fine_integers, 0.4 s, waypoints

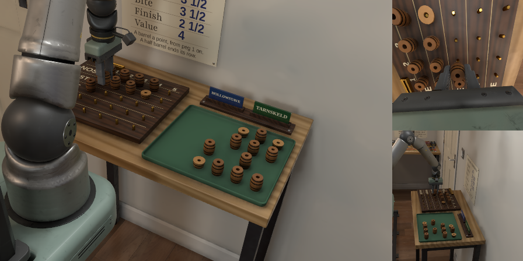R 471 194 941, 0 0 -100, -100 -5 0, 28. Base. Camera -352 -443 1526, 75 31 -59, 44 -89 9
47094,19422,94134,-22703,21685,-23,2781,0,0,0

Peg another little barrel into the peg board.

47075,19344,91331,-22711,21687,-21,0,-2,25,0
